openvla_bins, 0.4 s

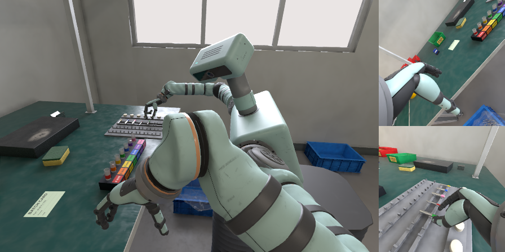R -218 -50 1126, -7 97 -24, -99 -5 9, 9, tips 12 24 105, 13 54 105, 6 36 62. L -91 165 343, -1 90 44, 98 10 -17, 81, tips 13 10 103, 18 -89 104, 3 -90 105. Base. Camera 494, 1 -90 -44

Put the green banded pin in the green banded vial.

127 140 130 128 125 128 29 128 128 128 128 128 128 128 128 128 128 128 128 128 128 128 255 128 128 128 128 128 128 128 128 128 128 128 128
